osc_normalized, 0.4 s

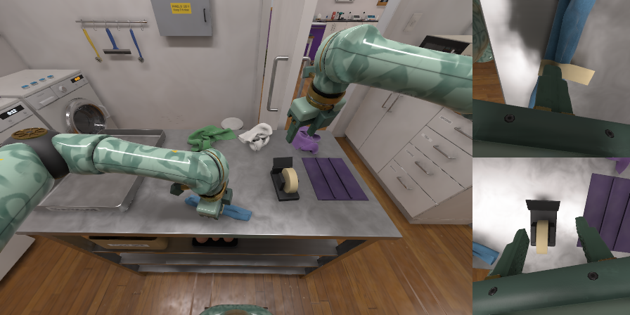R 523 -182 207, 25 1 -97, 34 -94 8, 60. L 395 52 34, 15 -4 -99, 96 -22 16, 0. Base. Head 0 45. Camera 163 0 477, 71 0 -71, 0 -100 0

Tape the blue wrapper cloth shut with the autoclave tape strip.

[0.000, 0.000, 0.000, 0.000, 0.000, 0.000, -0.08, -0.008, -0.010, -0.021, -0.007, -0.031, 0.004, 1.00, 0.000, 0.000, 0.000, 0.000, 0.000]
